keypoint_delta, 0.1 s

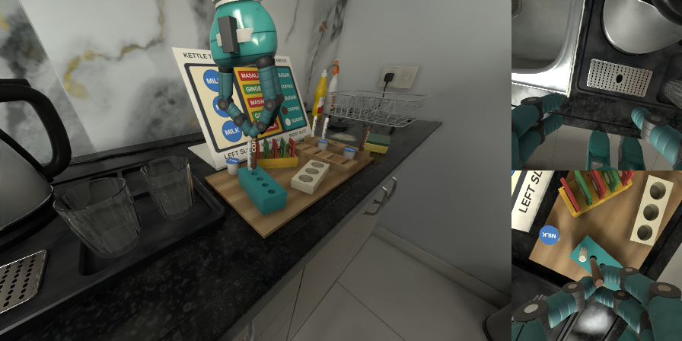R -6 78 281, 10 99 5, 94 -8 -32, 0, tips 0 -9 145, 12 12 147, -12 5 145. L -349 -4 20, 0 100 1, 66 -1 75, 70, tips 0 44 146, 12 -42 147, -12 -42 147. Base. Head -38 30. Camera 215, 0 50 87, 100 0 0

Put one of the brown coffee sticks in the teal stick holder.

R497502500500501499509499496t500503499i500496499m500500500 L500500500503500503497500496t500500500i500500500m500500500 B500500500 E500500
